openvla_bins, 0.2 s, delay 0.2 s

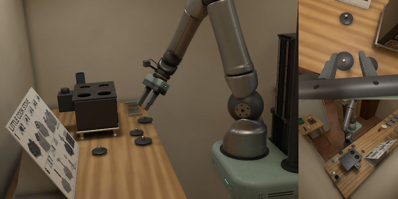R -24 22 1445, -53 85 -1, -51 -31 80, 42. Base. Camera 606, -5 -95 -30

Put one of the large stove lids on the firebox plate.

133 149 132 120 141 139 97 128 128 128
